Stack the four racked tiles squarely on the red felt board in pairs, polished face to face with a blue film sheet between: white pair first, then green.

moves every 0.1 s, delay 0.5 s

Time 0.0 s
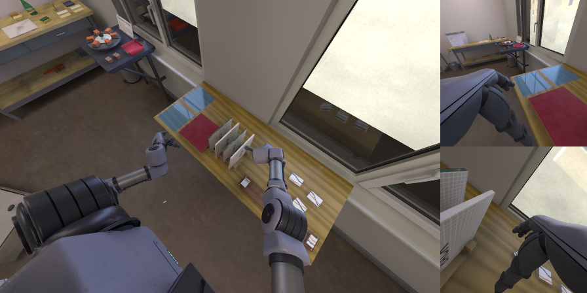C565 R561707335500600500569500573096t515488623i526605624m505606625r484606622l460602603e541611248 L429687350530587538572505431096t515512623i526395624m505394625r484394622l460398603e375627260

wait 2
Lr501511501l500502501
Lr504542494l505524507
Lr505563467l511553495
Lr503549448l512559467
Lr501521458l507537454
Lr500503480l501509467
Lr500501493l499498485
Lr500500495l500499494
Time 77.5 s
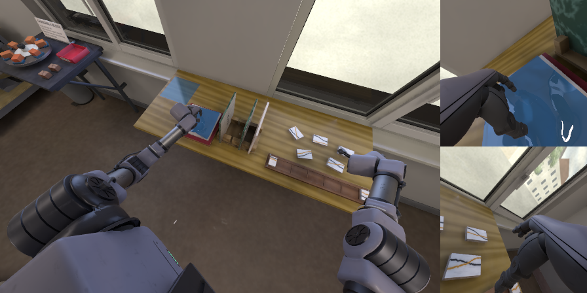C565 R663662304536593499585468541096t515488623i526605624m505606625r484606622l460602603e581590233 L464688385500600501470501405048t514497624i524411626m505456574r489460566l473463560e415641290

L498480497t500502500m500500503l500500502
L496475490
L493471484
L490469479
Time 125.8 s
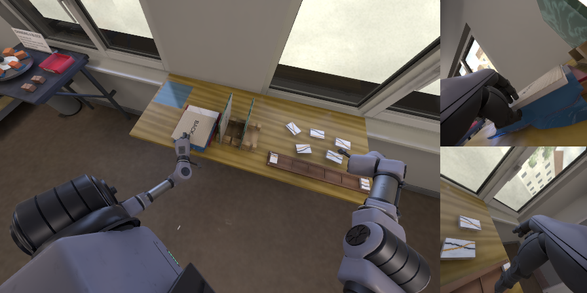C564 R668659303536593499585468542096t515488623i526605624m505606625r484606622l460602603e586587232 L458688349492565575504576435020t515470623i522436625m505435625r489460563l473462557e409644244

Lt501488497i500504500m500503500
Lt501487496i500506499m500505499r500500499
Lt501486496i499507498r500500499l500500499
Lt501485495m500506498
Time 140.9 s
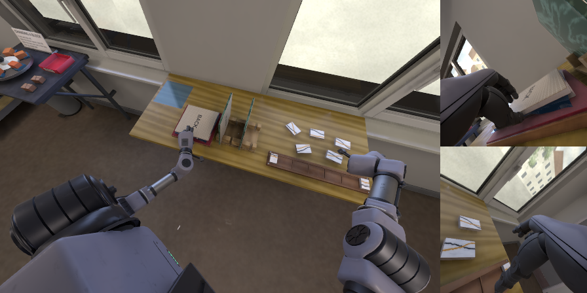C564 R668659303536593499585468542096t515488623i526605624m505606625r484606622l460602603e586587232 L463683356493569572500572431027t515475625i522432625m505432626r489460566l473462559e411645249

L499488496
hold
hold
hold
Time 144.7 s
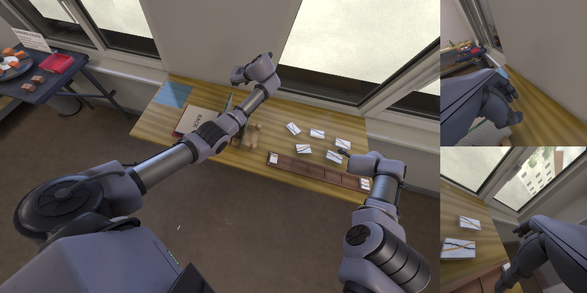C564 R668659303536593499585468542096t515488623i526605624m505606625r484606622l460602603e586587232 L532629401522592532583500444028t515475625i522431625m505431626r489460566l473462559e498603306

B491437546
B490437547
B491440545
B491445542
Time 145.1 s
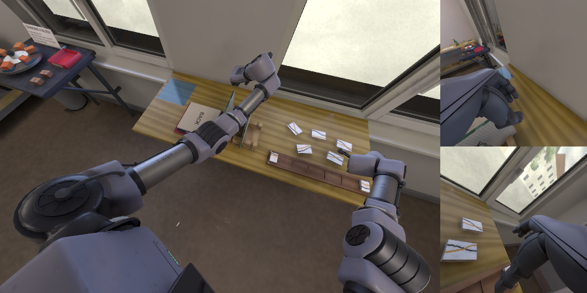C565 R665662306536593500584468543096t515488623i526605624m505606625r484606622l460602603e584590232 L527632401521592533584500446028t515475625i522431625m505431626r489460566l473462559e495606304

B493455534
B494465526
B497479516
hold
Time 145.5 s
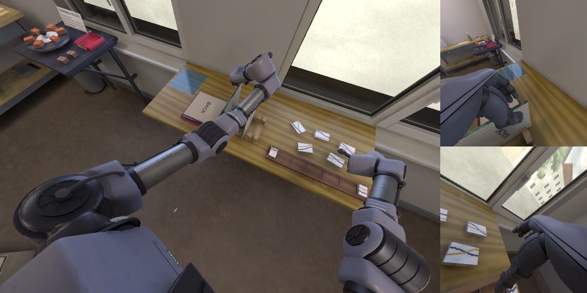C565 R665661304536593500584468543096t515488623i526605624m505606625r484606622l460602603e585590231 L528632400522592532584499446028t515475625i522431625m505431626r489460566l473462559e495605303

hold
hold
hold
hold
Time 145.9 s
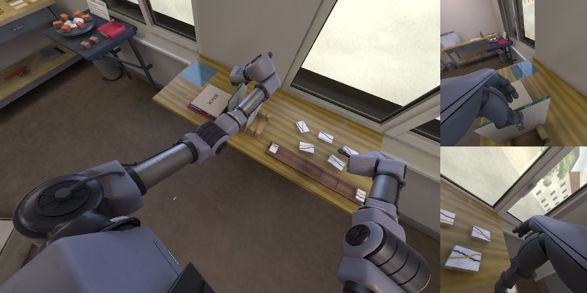C565 R663661303536593499585468542096t515488623i526605624m505606625r484606622l460602603e580589232 L527631402522592532583499444028t515475625i522431625m505431626r489460566l473462559e492605306

hold
hold
L499505500
L498511501
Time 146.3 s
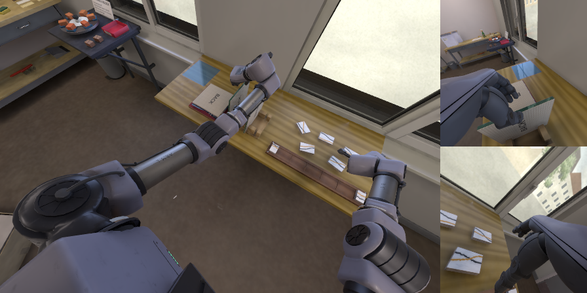C565 R661664306536593499586468540096t515488623i526605624m505606625r484606622l460602603e578592235 L527634406522592532582500443028t515475625i522431625m505431626r489460566l473462559e491608311

L497520501
L497525501t500497500i500501500m500502500
L498526501t500494500i500505500m500506500
L498524501500501500500
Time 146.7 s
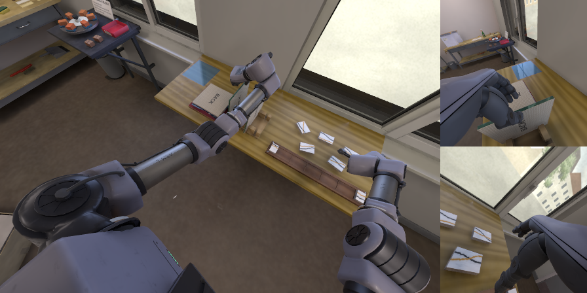C565 R661664305536593499586468540096t515488623i526605624m505606625r484606622l460602603e578592235 L527634406523592532582500443028t515475625i522431625m505431626r489460566l473462559e491608311

L499517501t500495500i500505500m500506500
L500511500t500495500i500505500m500506500
L501505500t500495500i500505500m500506500
Lt500495500i500505500m500506500
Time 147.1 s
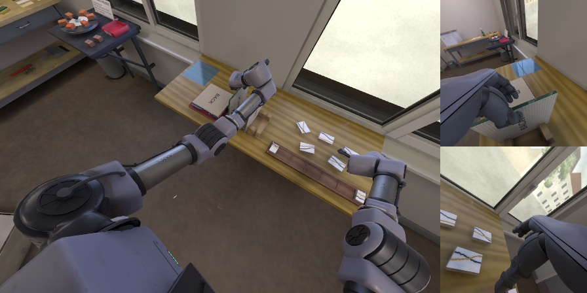C565 R661664305536593499586468540096t515488623i526605624m505606625r484606622l460602603e578592235 L526643406522592532582500443026t515473625i522432625m505433626r489460566l473462559e490610310

Lt500500499i500505500m500506500
Lt500500499i500505500m500501499
Li499506500
Li500502500m500503499
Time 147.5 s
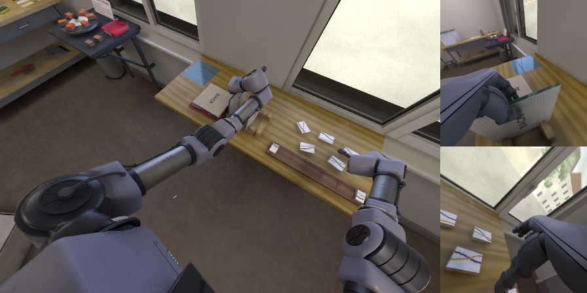C565 R661664305536593499586468540096t515488623i526605624m505606625r484606622l460602603e578592235 L526649407523592531582500442012t515466625i522439625m505441626r489460566l473462559e489612310

Lt502484495i499507496m500510496r500500499l500500499
Lt504470488i499514493m500516493r500500497l500500497
Lt505461480i499518491m500519489
Lr500500497l500500498
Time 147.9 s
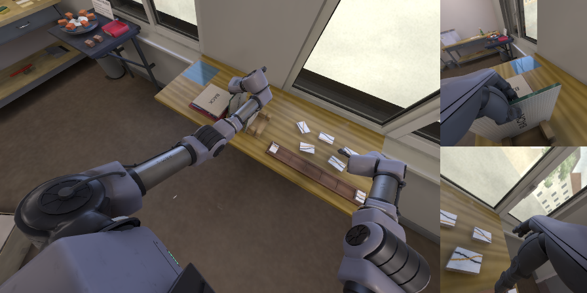C565 R661664306536593499586468540096t515488623i526605624m505606625r484606622l460602603e578592235 L526649407523592531582500442008t515467624i521444626m505444626r489460565l473462559e489612310

Lm500519489r500500497l500500498
L499496499i498519491l500500498
L499491499t505464481r500500497l500500498
L500481500
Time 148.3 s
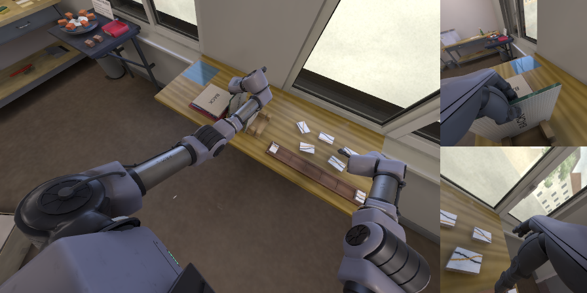C565 R661664306536593499586468540096t515488623i526605624m505606625r484606622l460602603e578592235 L526650406523592531582500442004t515465624i521446625m505446625r489460563l473462557e489612310

L501470502m500520488r500499497l500499498
L502461504
L500460502
L500467500t506463481r500499499l500499498
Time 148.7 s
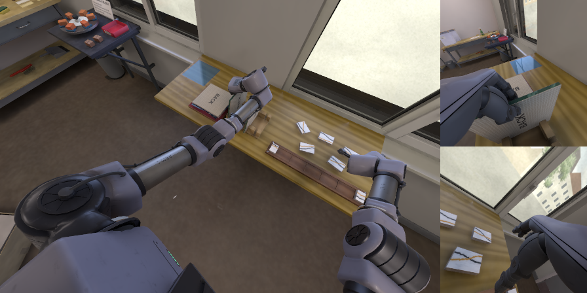C565 R661664305536593499586468540096t515488623i526605624m505606625r484606622l460602603e578592235 L526649406523592531582500442004t514464624i521445625m505445626r489460560l473462555e489612310

L500476501
L500487501
hold
hold
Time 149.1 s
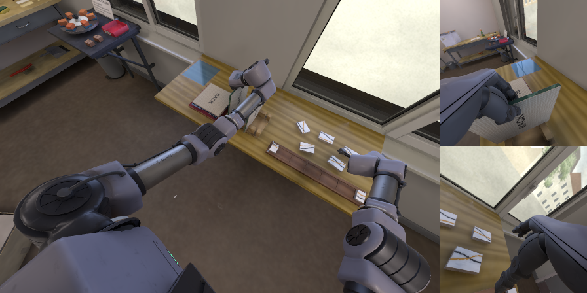C565 R661664305536593499586468540096t515488623i526605624m505606625r484606622l460602603e578592235 L526639406522592531582500442004t514464624i521446625m505446626r488459557l473461553e490611310

hold
hold
hold
L500496502
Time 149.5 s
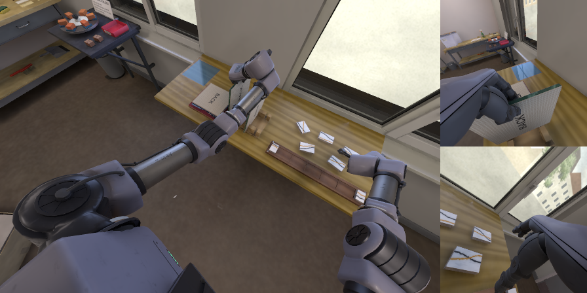C565 R661664305536593499586468540096t515488623i526605624m505606625r484606622l460602603e578592235 L526632406523592531582500442004t514464624i521446625m505445626r488458556l472461551e490608311

L501495503
hold
hold
hold
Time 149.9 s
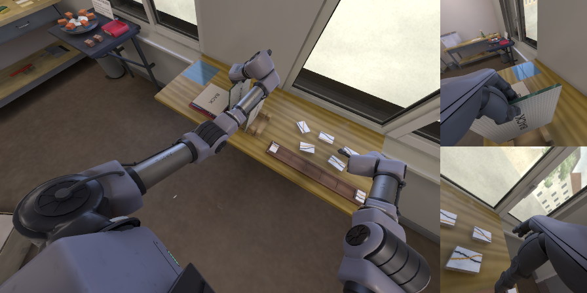C565 R661664305536593499586468540096t515488623i526605624m505606625r484606622l460602603e578592235 L526632406523592531582500442004t514464624i521446625m505445626r488458556l472461551e490608311

Lt507464481i499518491m500521487r500499499l500499500
B499503498
B498510492
B495519485
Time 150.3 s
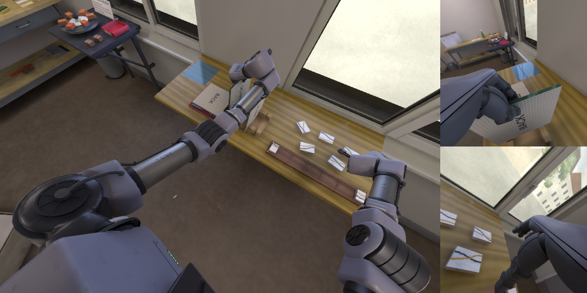C565 R661664305536593499586468540096t515488623i526605624m505606625r484606622l460602603e578592235 L526632407523592531582500442004t514464624i521446625m505445626r488458556l472461551e491607312

B493529478
B491538471
B489545465
B487551460
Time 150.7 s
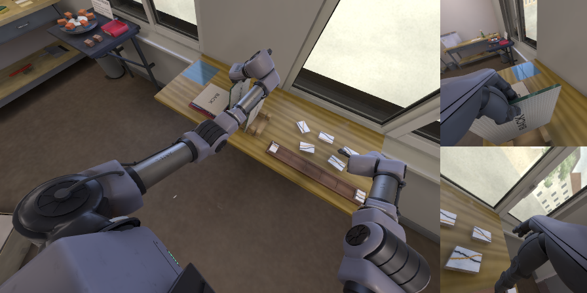C565 R661664305536593498586468540096t515488623i526605624m505606625r484606622l460602603e578592236 L526632407523592531581500442004t514464624i521446625m505446626r488457555l472460551e490607312

B486558454
B486563450
B485568447
B485569446
